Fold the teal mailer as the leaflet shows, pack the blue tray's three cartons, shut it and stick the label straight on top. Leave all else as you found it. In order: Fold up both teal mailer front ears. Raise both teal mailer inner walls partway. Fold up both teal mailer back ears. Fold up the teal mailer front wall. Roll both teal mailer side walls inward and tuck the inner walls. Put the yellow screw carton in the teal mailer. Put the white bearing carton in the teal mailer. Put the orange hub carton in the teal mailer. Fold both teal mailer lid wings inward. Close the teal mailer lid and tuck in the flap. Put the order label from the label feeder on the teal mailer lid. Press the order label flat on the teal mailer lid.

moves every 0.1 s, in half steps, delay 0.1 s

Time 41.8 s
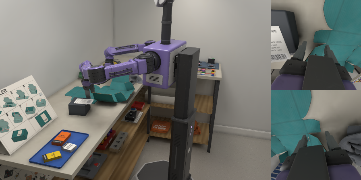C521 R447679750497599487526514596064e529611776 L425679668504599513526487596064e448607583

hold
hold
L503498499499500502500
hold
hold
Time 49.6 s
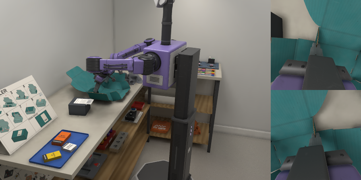C521 R443675741458589517530496595002e531606778 L429675688456589506522504598002e442601605

R488522523518498577500e561562525 L486520518520504577500e503540540
R489522521519498570500 L487522516521504571520e503552545
R492518514513498548500 L490516513514504549500e503540534
L493506506508504523517e502516512
L498480499497502490500
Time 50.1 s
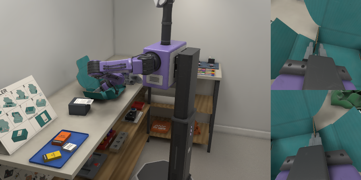C521 R441679745420555525529499596002e544619783 L427679692419556520524500597023e443609612

R497502501 L502460494491502464500
L504442495485502442500
L508440497482504432500e502440458
L506454500478512437500e503458467
L504476502474526448503e502480484
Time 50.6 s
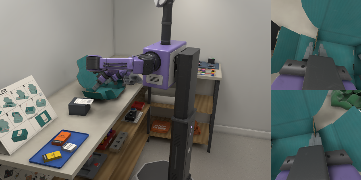C521 R441679745420555525529499596002e544619783 L428668691446583514527501596023e443598604

L497492501465546460500e501490498
L496496500462566467500e500496504
L496496500460586471500
L495496502461600473500e499510508
L495498502465610475500
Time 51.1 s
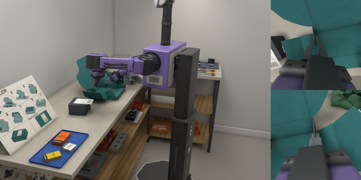C521 R441679745420555525529499596002e544619783 L427667691476597507572513568026e443597605

L496500500470614477500e498522516
L496500500477610478500
L496500500482602480503e498524514
L496500500488586482500
L496500500493570486500
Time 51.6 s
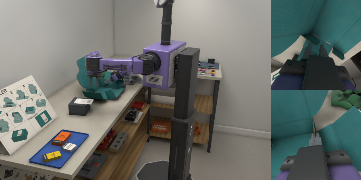C521 R441679745420555525529499596002e544619783 L426667691496600501600504493029e442601608

L496500498497542490500
L500500500500520496500
hold
hold
hold
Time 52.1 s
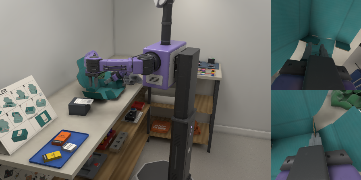C521 R441679745420555525529499596002e544619783 L426667691500600500597500474029e442602609

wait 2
L497516501
L495530502499502502500e501522503
L497534501e500520504
R499502502499500502520 L500522500e500516504
R501502503 L503514497
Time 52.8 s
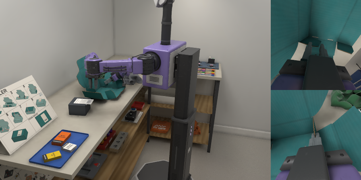C521 R441679745420555525529499596012e544619783 L426670691499600500596501473029e442604610

R503498503499500497511 L506514496
R506478502498498480500 L510514496499500497500
R509452499494494461500 L516516493
R514430497492490445500 L518516494
R523428490495482438500e487414505 L516514493
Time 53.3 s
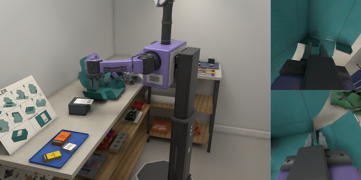C521 R443672745430569521526497596023e543610784 L428671690499600500596501473029e442605609

R538446475507468445500
R554470457524450456505 L503510497
R572488434541426467500
R585494418555406471503e492472494
R592498408560396475500e488474493
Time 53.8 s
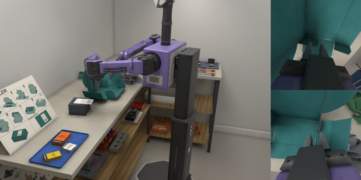C521 R456665735449585514482474595032e542598784 L430672690499600500596501473029e442605608

R589504409562396480511e480478490
R583524419566406497500e476496490
R576546430570418520510e464528481
R565566442570434540500e450560473 Le501506498
R553566450562448549500e442578461
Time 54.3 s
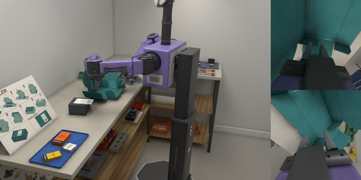C521 R474671718436574520435434538053e536600781 L430672690499600500596501473029e442605608

R531544465541468536500e455564467
R515520480
hold
R498502499500500500500
hold
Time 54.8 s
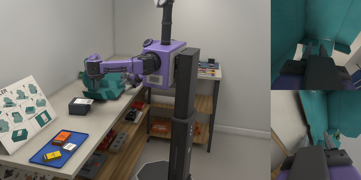C521 R478677713422559522443419516053e530609777 L430672690499600500596501473029e442605608

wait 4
R497500503
hold
hold
hold
R485512505
R471524508500500500497
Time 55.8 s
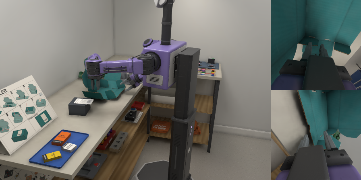C521 R478677714422559522443419516053e530608777 L430672690499600500596501473029e442605608

R461530510
R463528511
R475520507500500500496
R485510505
hold
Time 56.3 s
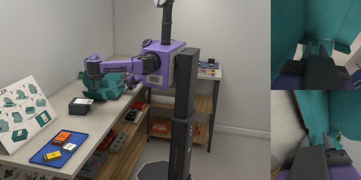C521 R471682716422559522444419516046e528609775 L430672690499600500596501473029e442605608

hold
hold
R500502500500500500460
R497502501500500500460
R497500501500500500483
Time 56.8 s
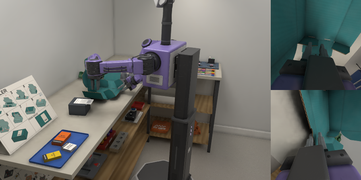C521 R471682716422559522444419516003e528609775 L430672690499600500596501473029e442606608

R497500501
hold
hold
hold
hold
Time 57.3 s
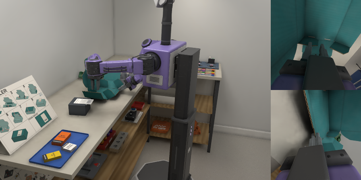C521 R471682716422558522444419515002e528608775 L430672690499600500596501473029e442606608

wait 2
R493496501492500477500 L500508500
R490490504488500456500e507440509
R485486505484502444500e508428507 L501508498e500500500
R485488505484502448500
R485492505486502455500
R484492507487502458500 L498508499
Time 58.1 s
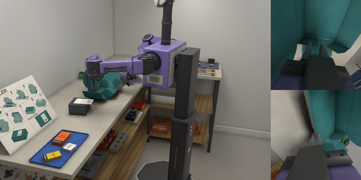C521 R469680716443581516422441521003e529596776 L430672690499600500596501473029e442605608

R484494507487502458500 L498506499498498495500
R484496507488502456500 L497506501497498490500
R482498506488504456500e483490484 L497506501496500488500
R482498506488504454500e479498483 L497506501498500488500
R482500508487504452500e472508478
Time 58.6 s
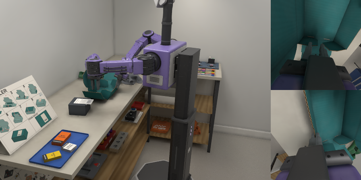C521 R465678717472596508408471525003e526591774 L430672690504600499596496473029e442605609

R479502509486502449500e465512470
R482504508487502453500e466516471
R486504507490502461500e468518472 L501508498498500499532
R491506505495502476500 L516508493
L529512488
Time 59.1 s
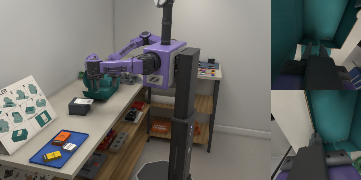C521 R461676718504600498404504527003e520593768 L431670690506600499596494473056e442604609

L528524490500500506500
L518524494503500514500
R503506503 L508522497504500512500
R503506503501500498519
R503506503503500503500 L503520497
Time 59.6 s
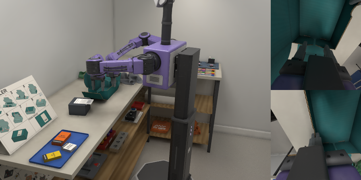C521 R461677718506600498404506527005e520594768 L435672689498600501596502473060e442604606

R500498506505500513504
R502466516
R506434528503502508500
R506424548499510502500e542464530
R505438562497524501500
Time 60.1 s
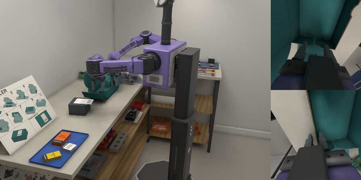C521 R462670721499600500404499528024e525587772 L435673689499600501596501473060e442604606

R498456584492546499500
R493462597489566500500
R488468609484586498500e557492536
R485472617482598497500e554498533
R484478623477606493500
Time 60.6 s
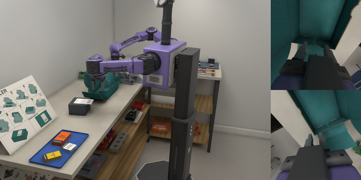C521 R461660741498600493425503566024e537585780 L435673689499600501596501473060e442604606

R483482625476608490503
R487488622470604488500
R488496614469598487487e525520517
R494532605459588485500
R498570590454576486500
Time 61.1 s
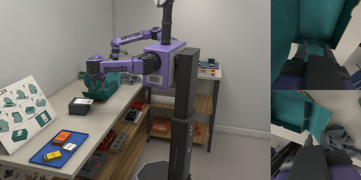C521 R459657765494597477489523597016e544585783 L435673689499600501596501473060e442604606

R494594545465550490500
R489590495
R489562469
hold
L502520496499498502500
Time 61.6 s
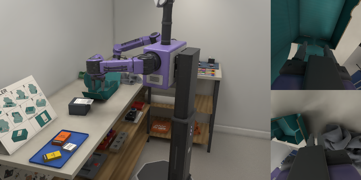C521 R457673773489591459525543587014e542596784 L435673689499600501596501473060e442604606

R497500501
R497500501
R496498498497500501500
R493488491488502504500
R490474483477502508515
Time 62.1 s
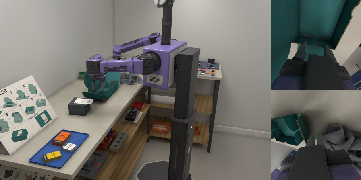C521 R457673772488590459524543587014e542597784 L435673689498600500596502473060e442604606

R486468466473502508500
R482468449476500505527
R480476438486500503500e498506499
R479482435493500501509e493498497 Le500514500
R480490438e493494495
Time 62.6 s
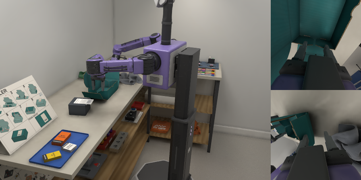C521 R454667763484582445523557579066e543598785 L435673689498600500596502473060e442604606

R480494438e484488491
R478500433e479494489
R479508431e475498488
R482512443
R488512461
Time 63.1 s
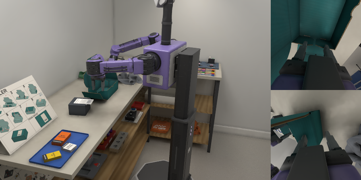C521 R450666748484582445523558578065e538596782 L435673689498600500596502473060e442605606

R491512470
R489516468503500499492
R489524469510498497500
R490530477519500495500
R495528487529500492500
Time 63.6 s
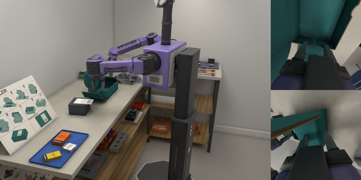C521 R448670741485584447523555580057e534596780 L435673689498600500596502473060e442605606

R496522494534500490496
R496518498538500487500e463466468
R497516503541500491493
R493518506548506509500
R485522509554508531495
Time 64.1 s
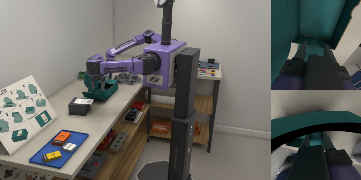C521 R448674740490595471526530592047e527587773 L435673689498600500596502473060e442605606

R482530512554510548500e490428466
R480538511545508553496
R484542513540506551500
R488536514535504542492e468474452
R494524519530504527500e477496471
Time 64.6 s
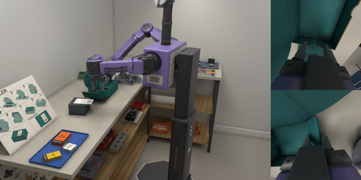C521 R444681742457590508527504596031e522573763 L435673689498600501596502473060e442605606

R496512524524504514487
R499506523518504503500
R498508521513504499490
R498510516512504496490
R496510516510504497490
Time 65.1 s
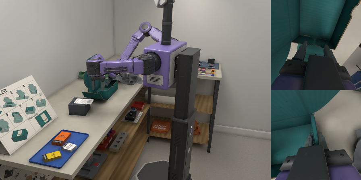C521 R445682744448584518528496596020e521574762 L435672689498600501596502474060e442605606

R497512514510504497490
R495512511510504497491
R494512508508504497493
R494512508505504498493
R494512508505504498493
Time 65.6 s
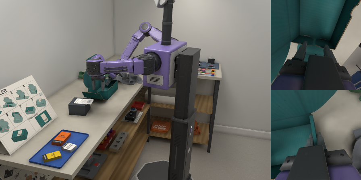C521 R445682745449583520529495596014e521574761 L435672689498600501596502474060e442605606

R494512508505504498507
R494516508
R495520507
R495526507
R495532507503502499507
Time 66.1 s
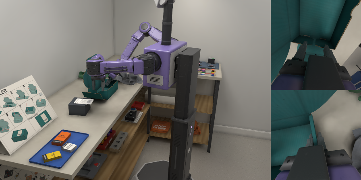C521 R445682745449583522529493595016e520574761 L435672689498600501596502474060e442605606

R495536507
R495534507503502499507
R495532507 L500520500
R495530507
hold
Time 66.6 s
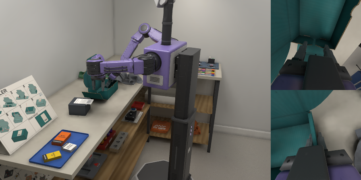C521 R445686745450584521529494595016e519576761 L435672689498600501596502474059e442605606

R493526506
hold
hold
R493522506 L498508499
R493520506 L495494496500502500500
R493518506 L492480493
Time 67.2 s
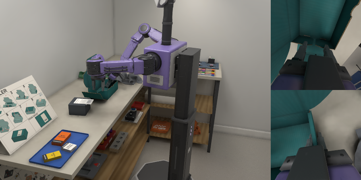C521 R445686745450584521529493595016e519576760 L435672688498600500596502474060e442605606

R493516506 L489468489500500500497
L489464485501490498497
L489468478503476497495
L486476466509454495500e507488447
L484478455512434492488e511490435
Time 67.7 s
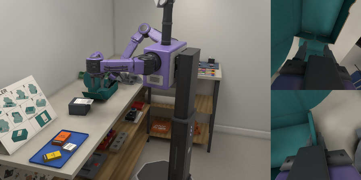C521 R445686745450584521529493595016e519576760 L434666685499600501598502478056e443601602

L480480442513416488500e517492421
L481482436515402485491e524494408
L479484431516394481500
L478488428517392475491
L476494427516396472500
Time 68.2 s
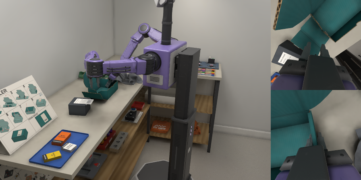C521 R445686745450584521529493595016e519576760 L430660671503599515587490548026e449599580

L475502429517402470488e549510412
L469534429517412468500
L464568435519424469500
L475592472514450477500
L491592516506476490500
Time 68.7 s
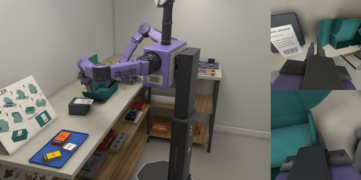C521 R445686745450584521529493595016e519576760 L424666655509594533532466588014e458602564

L503564534
hold
hold
hold
hold
